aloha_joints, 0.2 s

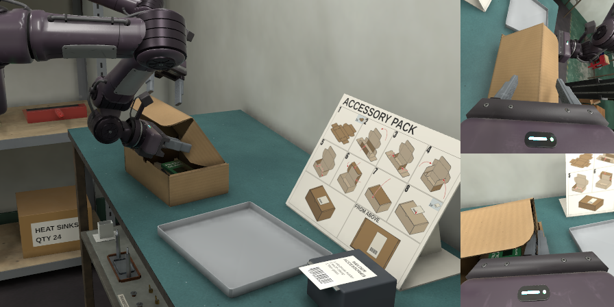R joints 90 26 -126 115 -51 -82 -2, 527 -110 141, 92 -7 -39, -10 -99 -6, 2. L joints 105 21 -129 63 -35 72 -103, 564 61 224, -37 -64 -67, -88 2 47, 79. Torso joints 782. Base. Camera -168 -1370 660, 51 78 -35, 84 -54 1
[1.826, 0.370, -2.256, 1.092, -0.606, 1.250, -1.793, 0.72, 1.575, 0.460, -2.196, 2.014, -0.897, -1.425, -0.033, 0.02, 0.782, 0.000, 0.000, 0.000]

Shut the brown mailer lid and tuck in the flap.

[1.791, 0.374, -2.238, 1.129, -0.591, 1.187, -1.794, 0.72, 1.577, 0.458, -2.197, 2.013, -0.897, -1.418, -0.033, 0.00, 0.782, 0.000, 0.000, 0.001]
